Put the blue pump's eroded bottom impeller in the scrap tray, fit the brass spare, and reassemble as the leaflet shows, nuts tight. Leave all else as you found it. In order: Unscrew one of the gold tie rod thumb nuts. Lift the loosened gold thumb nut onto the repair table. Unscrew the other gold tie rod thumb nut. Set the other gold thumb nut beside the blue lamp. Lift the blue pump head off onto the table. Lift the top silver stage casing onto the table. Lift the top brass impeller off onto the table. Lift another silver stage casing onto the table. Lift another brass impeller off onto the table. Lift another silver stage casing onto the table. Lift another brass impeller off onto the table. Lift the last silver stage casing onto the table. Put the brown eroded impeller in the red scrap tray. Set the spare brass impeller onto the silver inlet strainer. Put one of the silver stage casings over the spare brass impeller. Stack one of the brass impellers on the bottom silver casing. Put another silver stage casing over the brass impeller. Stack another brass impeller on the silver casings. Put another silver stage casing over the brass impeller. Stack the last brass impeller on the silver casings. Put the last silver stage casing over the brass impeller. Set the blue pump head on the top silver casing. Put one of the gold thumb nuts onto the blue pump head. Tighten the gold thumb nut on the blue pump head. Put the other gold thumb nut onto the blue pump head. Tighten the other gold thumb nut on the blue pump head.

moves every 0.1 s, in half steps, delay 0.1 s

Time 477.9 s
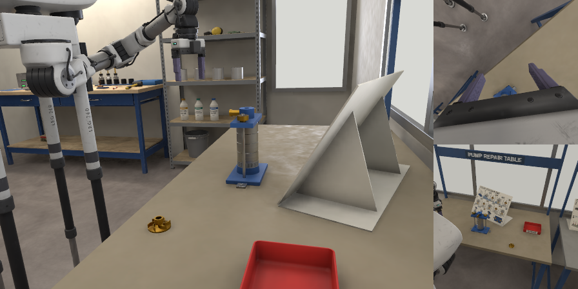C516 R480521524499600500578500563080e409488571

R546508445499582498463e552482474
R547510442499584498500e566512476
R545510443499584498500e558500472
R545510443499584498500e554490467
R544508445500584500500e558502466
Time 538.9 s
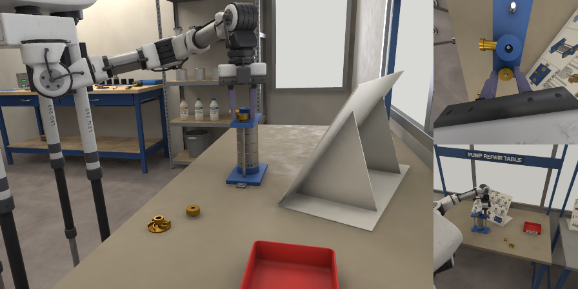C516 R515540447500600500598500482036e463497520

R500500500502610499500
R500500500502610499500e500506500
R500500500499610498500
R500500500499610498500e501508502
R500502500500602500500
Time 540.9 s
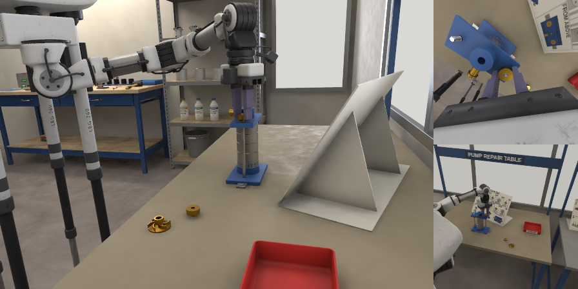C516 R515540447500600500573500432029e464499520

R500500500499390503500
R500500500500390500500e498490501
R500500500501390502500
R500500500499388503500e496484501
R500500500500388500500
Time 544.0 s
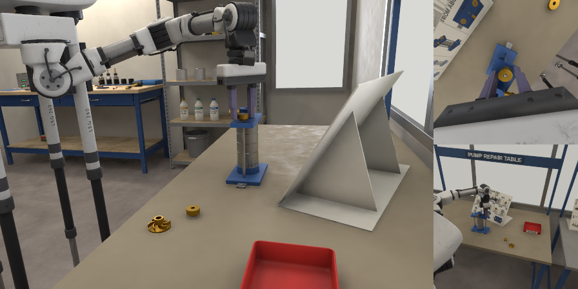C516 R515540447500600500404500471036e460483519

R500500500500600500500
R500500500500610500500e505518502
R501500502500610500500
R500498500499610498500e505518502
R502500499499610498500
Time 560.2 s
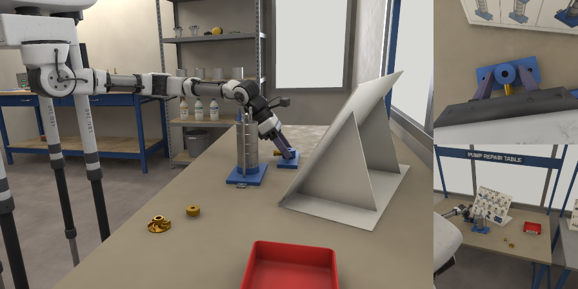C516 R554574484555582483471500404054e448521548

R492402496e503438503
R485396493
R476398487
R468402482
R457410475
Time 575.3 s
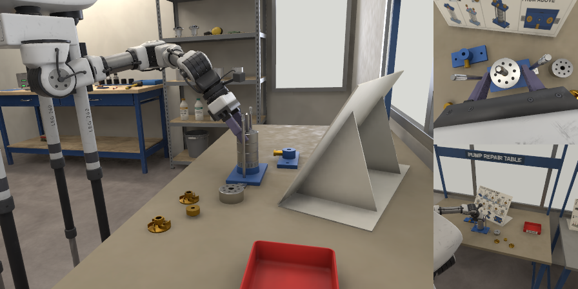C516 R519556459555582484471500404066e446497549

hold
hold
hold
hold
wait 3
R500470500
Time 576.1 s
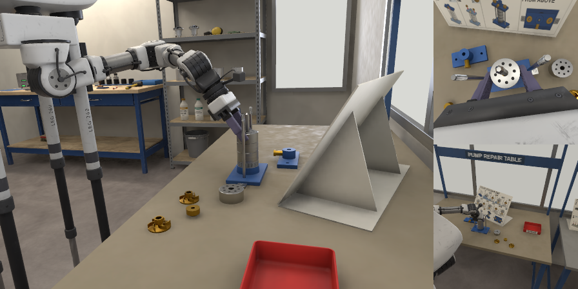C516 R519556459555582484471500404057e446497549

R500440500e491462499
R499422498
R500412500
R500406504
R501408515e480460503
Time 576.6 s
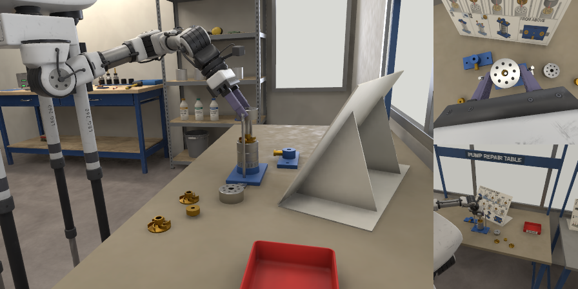C516 R519536459555582484471500404057e443487548

R510430545e469474520
R518458577e460496536
R522492594e457518546
R523522598e458532548
R521548590e464540541
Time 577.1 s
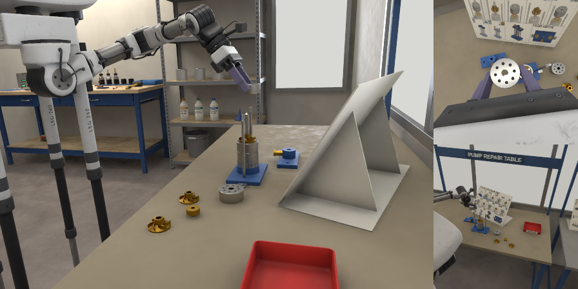C516 R524528479555582483471500404057e433487558

R518566579e469548537
R515582563e477552530
R512592551e481550524
R508598538e487552517
R505602526e495554510
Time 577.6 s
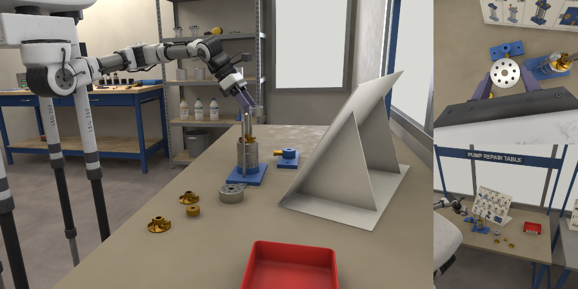C516 R528551495554582483471500404057e427501565

R502604518e496554508
R502602512e498554505
R501590508
R501576502
R500552500
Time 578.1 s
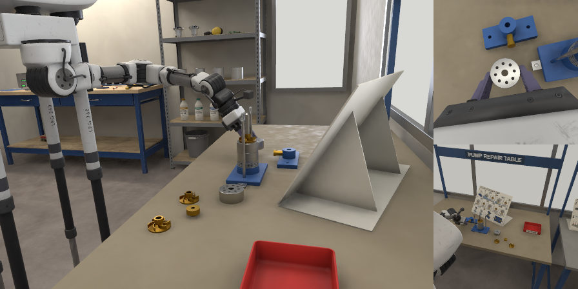C516 R529577498555582483471500404057e427515566

R500532500499500498513
R498514501
hold
hold
hold
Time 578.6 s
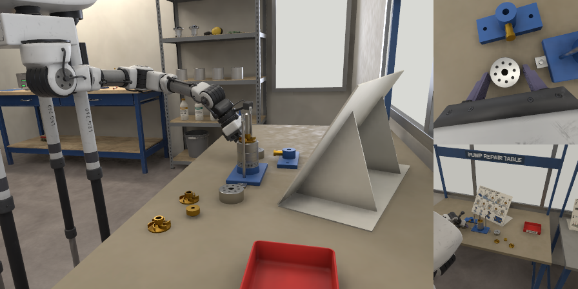C516 R528581498555582483471500404070e427518566

R500500500
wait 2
R500468500
R500434500500500500486
R496410500
R492400496e494440502
R482398492e490434502
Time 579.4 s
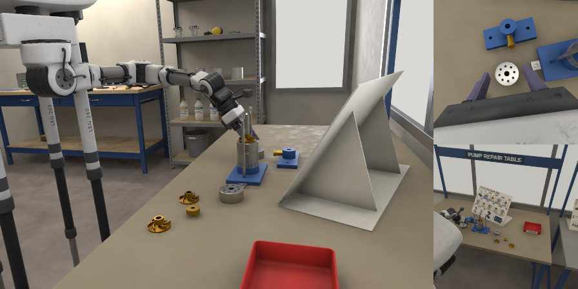C516 R528566498555582483471500404070e426508566

R468406484
R449436466
R435470445
R447492419
R468500401e550480467
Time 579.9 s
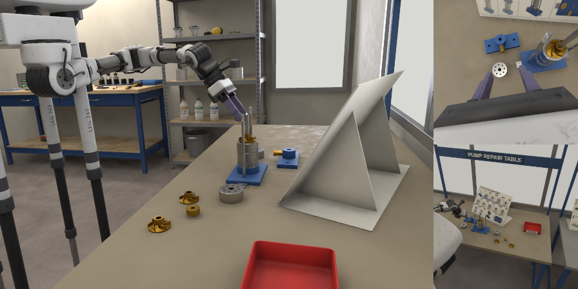C516 R516548489555582483471500404056e424498566

R483504391501500502500
R490506397
R495514419
R499522445
R498518473
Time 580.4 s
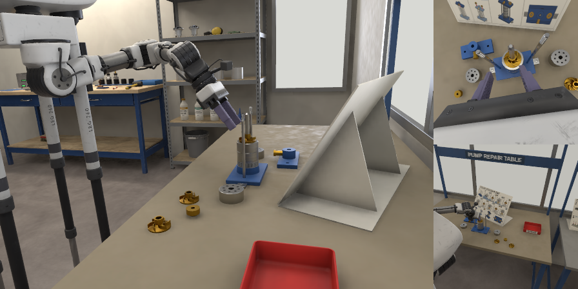C516 R512551463555582484471500404056e441497554

R499506492
R499500498
hold
R502502499
R518510496
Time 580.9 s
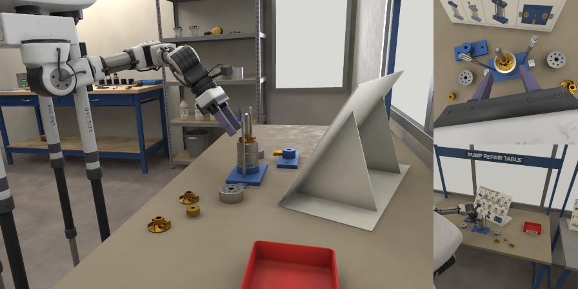C516 R512552461555582484471500404056e442497553

R533516490
R539520490
R537520491
R521510494
hold
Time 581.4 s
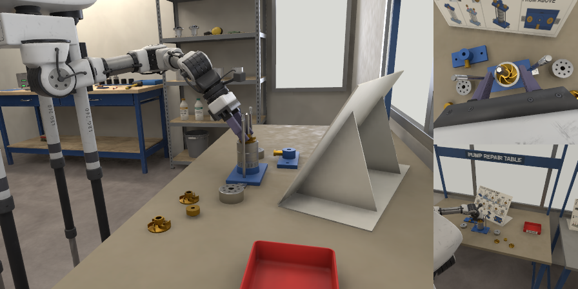C516 R520557459555582484471500404056e446500549

R500500500
R500500500500500500478
hold
hold
hold
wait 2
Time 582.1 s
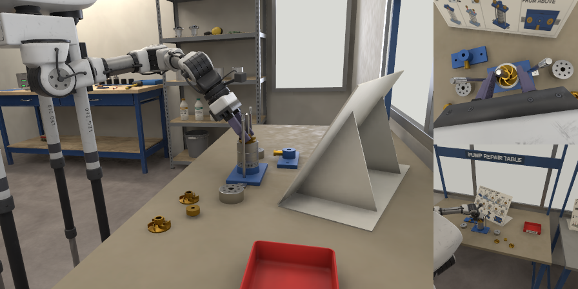C516 R520557459555582484471500404045e446500549

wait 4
R500470500
R500436500e493460498
R500414500e490450497
R498408501e489452498
R496404508500494500500e487452499
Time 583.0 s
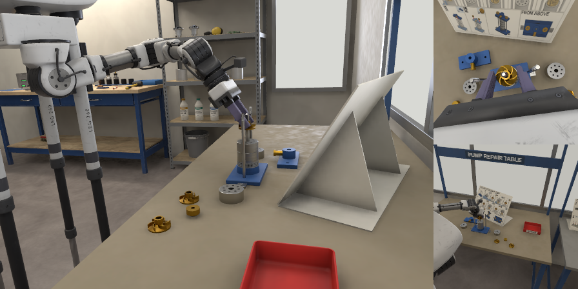C516 R520543459555582484471500404045e445491548

R495406521500488500500e481450501
R488432555499486498500
R483468587500484500500
R481500605500482500500
R479522606500482500500e435510554
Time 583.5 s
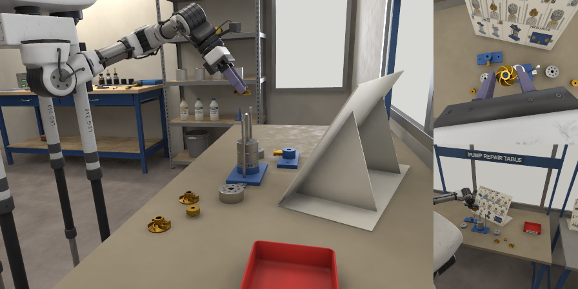C516 R517526473557582490483500401045e433485557

R480542601500480500500
R482558594500478500500
R485574580500478500500
R488588566501480502500e470534524
R491598550503480501500
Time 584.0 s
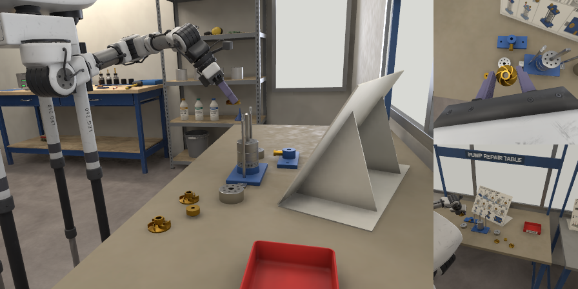C516 R513541498557582501502499400045e420493568

R493604539502480499500
R495608527500480500500
R495608517500482500500
R497598510500486500500
R498584505500490500500
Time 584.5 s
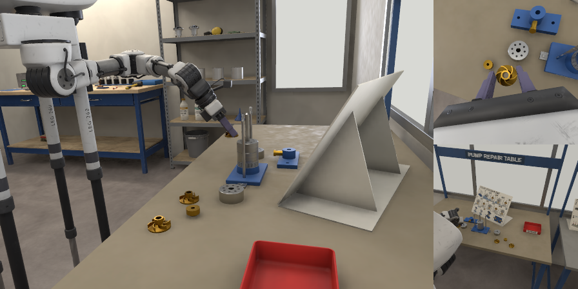C516 R511570507556582512520500402045e421508569

R498558501
R500536500500498500513
R500516500
hold
hold
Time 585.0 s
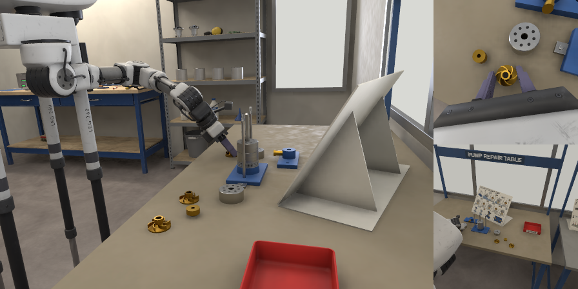C516 R511581507556582514523500403054e423514568

hold
hold
R500468500500504500500
R500434496500508500508
R501414478500518500500
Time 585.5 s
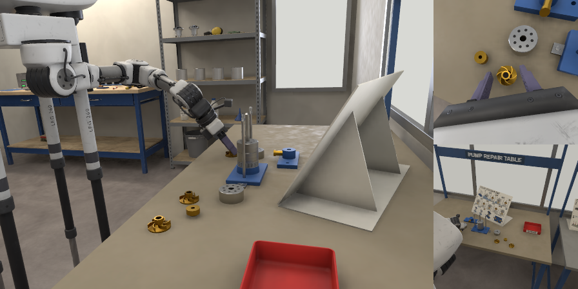C516 R511574506556582512521500402058e422510569

R499410458500526500500
R500422432500530500500e513448489
R502440412500532500500
R501462399500530500500
R501478393500528500500
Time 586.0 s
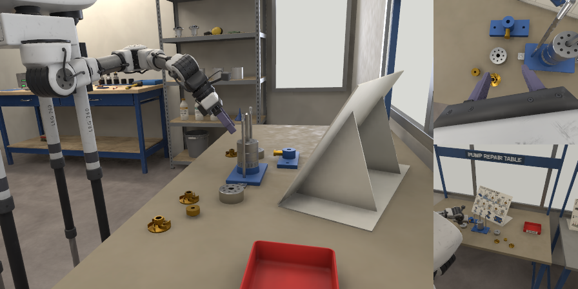C516 R511556487557582497494500400066e427498565

R500490389500526500500
R499502394500524500500
R499516417498522501500
R501524444498518501500
R500516472
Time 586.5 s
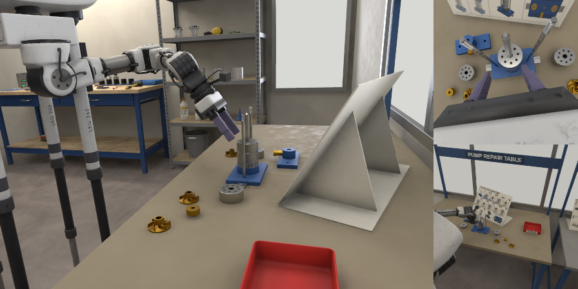C516 R510558463555582484472500404066e441501554

hold
hold
R500500500
R504502499
R517510494
R533518490e519504482
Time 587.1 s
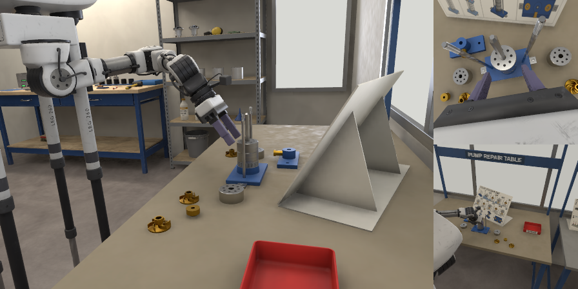C516 R511559461555582484472500404066e442502553

R539520490
R537516491
R521510494
hold
R500500500
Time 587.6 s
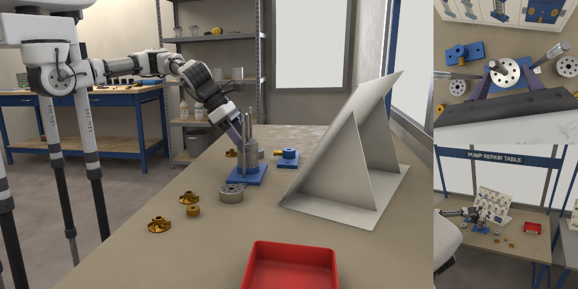C516 R519563459555582484472500404066e446503549

R500500500499502498482
hold
R500500500500500500500
hold
hold
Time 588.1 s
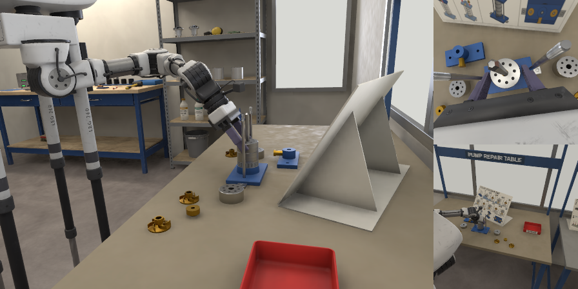C516 R519563459555582483471500404063e446504550

hold
hold
hold
R500470500
R500438500
R498418501
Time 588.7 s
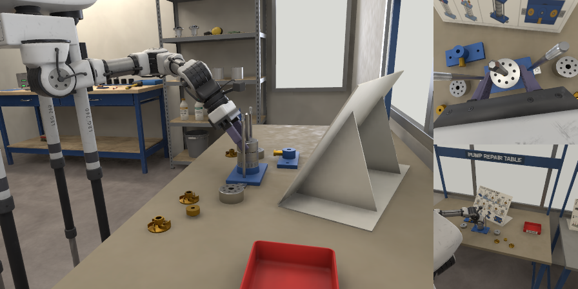C516 R519559459555582483471500404057e446500550

R498412501
R500410500e492450495
R497410499e491450493
R484406491e490450491
R467414480
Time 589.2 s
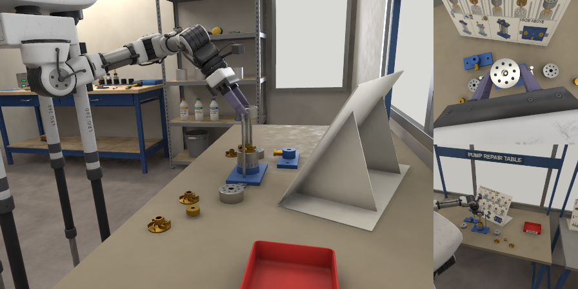C516 R518535459555582484471500404057e443487548

R440452465
R421496453
R423536452e508490486
R432566459e515504484
R446586469e520520486
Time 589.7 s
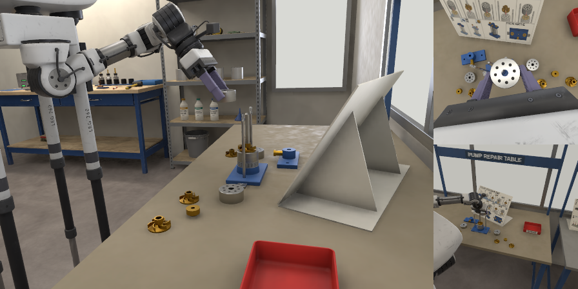C516 R501531448555582484471500404057e444483545

R461598476
R472604483
R481606488
R486606492
R490604495
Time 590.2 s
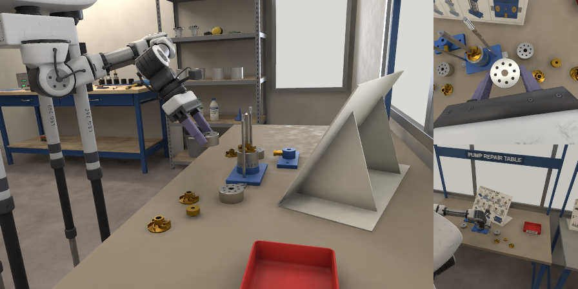C516 R492559443555582483471500404057e451496542

R495594498
R497578499
R498554501
R499532503500500500513
R500514500
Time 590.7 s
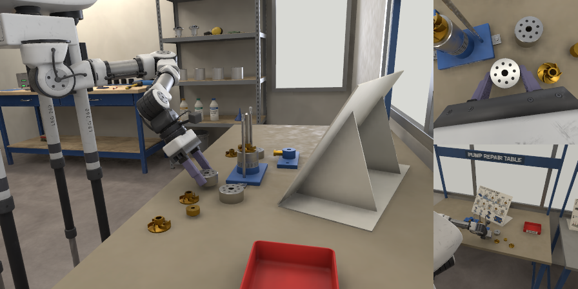C516 R491580443555582483471500404057e454508540

hold
R500502500
hold
hold
hold
hold
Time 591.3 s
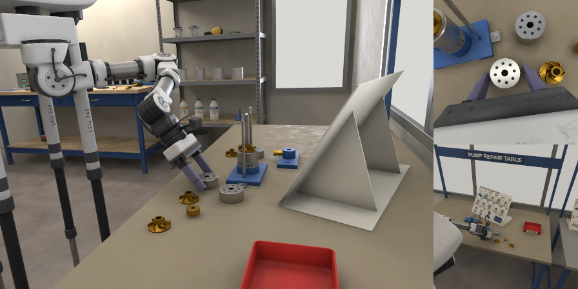C516 R491581443555582483471500404070e454508540

R500472500
R501442502500500500486e494454500
R507418506
R516410513
R533422531
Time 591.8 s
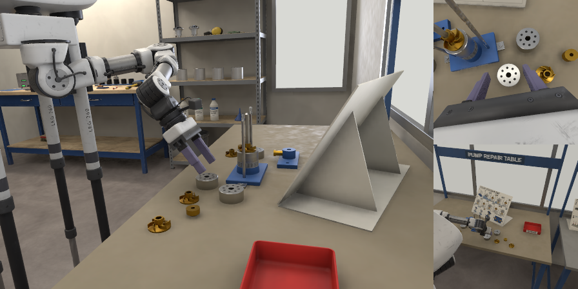C516 R493565444555582483471500404065e451497542

R550442548
R562472558
R568496562
R561508554
R543508542
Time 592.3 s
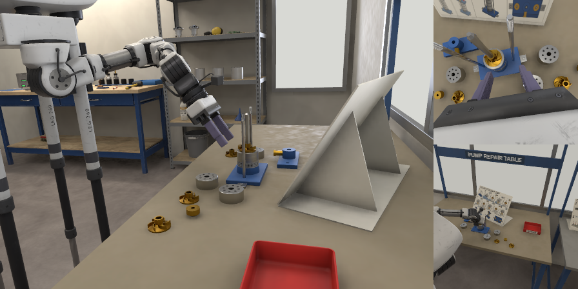C516 R508558459555582483471500404056e443495551

R523504521
hold
hold
hold
R517510494
R534518489
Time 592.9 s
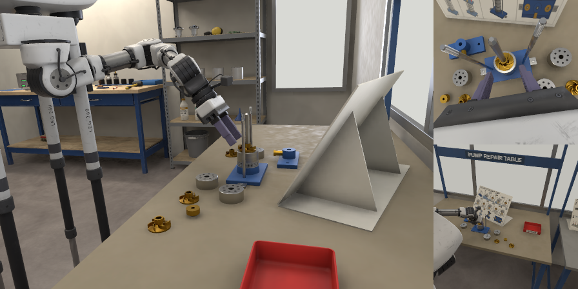C516 R512559461555582483471500404056e443496552

R540522487
R534518489
R519510495
hold
hold
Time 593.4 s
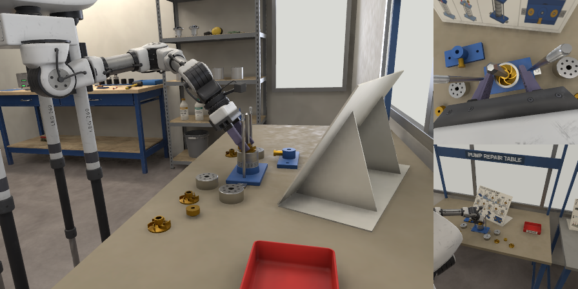C516 R520563459555582483471500404056e447499548

R500500500500500500478
hold
hold
hold
hold
hold
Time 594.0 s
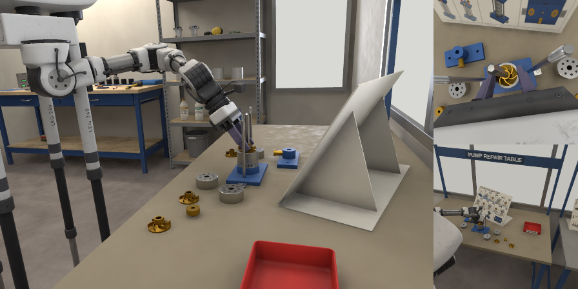C516 R520563459555582483471500404045e447499548

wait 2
R500470500e496476500
R500438500e491458499
R500418500e490456497
R500414500e489458498
R500412500e486454497
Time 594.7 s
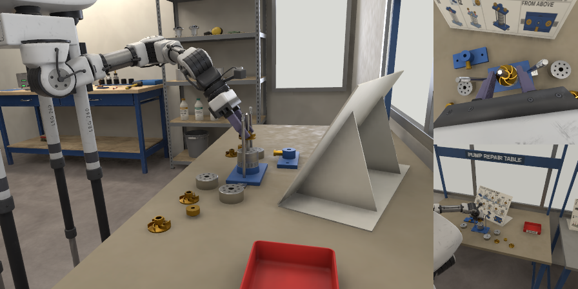C516 R520550459555582483471500404045e444490548

R500410500e486454497
R497404503e485462499
R493400511e489488506
R482418537e474502527
R470446562
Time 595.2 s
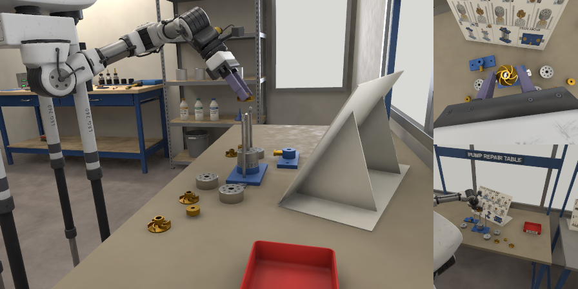C516 R519524461555582483471500404045e440483550

R462492576
R461536578
R467572567e441538554
R475590554
R482598539
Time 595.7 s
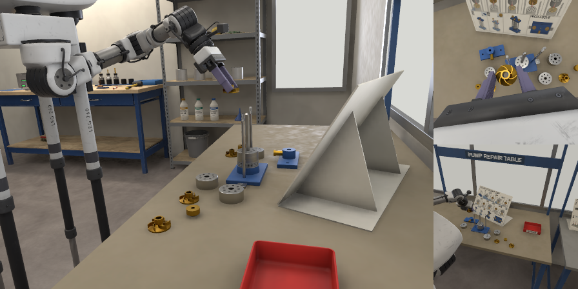C516 R510531480555582483471500404045e424491565

R486604526
R490606519e487552516
R493606515
R495606510502500499500
R496606506
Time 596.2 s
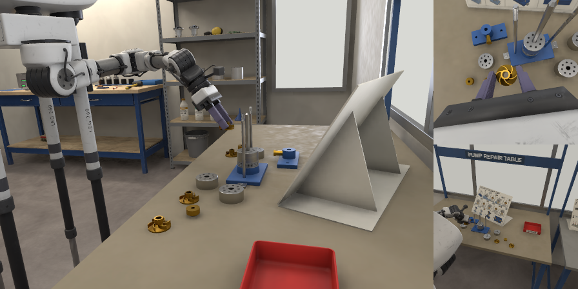C516 R507559486555582483471500404045e421507569

R499594503
R499576503
R498552501
R500534500500500500513
R500516500
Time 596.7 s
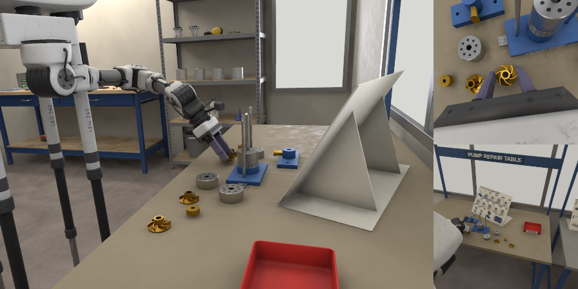C516 R506580487555582484471500404045e421519569

hold
hold
hold
hold
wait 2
R502466499
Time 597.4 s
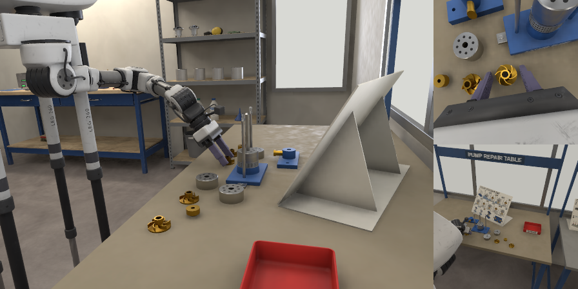C516 R506581487555582483471500404058e421519569

R500430496500500500508
R502410478
R507412455
R515448424
R518490404
